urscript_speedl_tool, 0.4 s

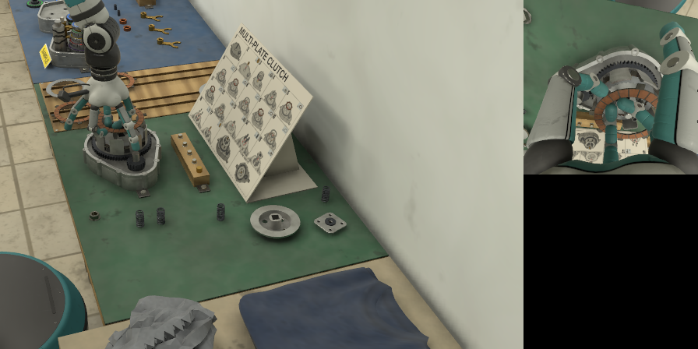R -315 945 1477, 0 100 0, 40 0 92, 21, tips 0 -19 133, 94 -30 143, 10 15 133, -10 15 133, -94 -30 142. Base. Camera 1859, 3 58 81, 100 -6 0

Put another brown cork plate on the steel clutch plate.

speedl(in_tool([-0.002, -0.001, 0.052, -0.02, -0.01, -0.02]), a=5)
rq_move(245)
set_thumb([0.000, 0.000, 0.000])
set_index([0.000, 0.000, 0.000])
set_middle([0.000, 0.000, 0.000])
set_ring([0.000, 0.000, 0.000])
set_little([0.000, 0.000, 0.000])
set_base([0.000, 0.000, 0.000])
